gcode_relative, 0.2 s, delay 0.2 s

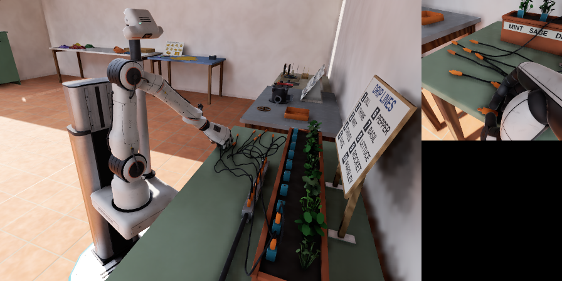R 83 569 799, -27 43 -86, 85 53 0, 0, tips 25 51 155, 26 80 157, 9 62 105, -14 57 94, -31 56 84. Base. Camera 882 -432 1420, -60 68 -43, 74 67 3

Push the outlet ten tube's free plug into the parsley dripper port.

G91 G1 X-0.3 Y0.8 Z2.1
M100 (thumb) 0.1 -0.9 0.9
M100 (index) 0.2 0.8 1.1
M100 (middle) 0.1 0.9 -2.1
M100 (ring) 0.0 0.0 -1.4
M100 (little) 0.5 0.2 -1.4
